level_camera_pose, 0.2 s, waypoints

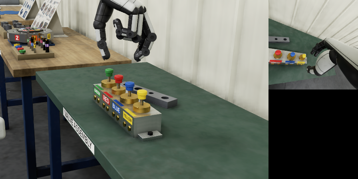R -25 198 916, 1 100 0, 100 -1 1, 60, tips 22 26 177, 34 107 178, 9 107 177, -14 57 94, -30 56 85. Base. Camera 1275, 1 31 95, 100 -3 0
R494549479501600500600499501060t500500500i500500500m500500500r500500500l500500500 B500500500

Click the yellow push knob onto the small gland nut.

done
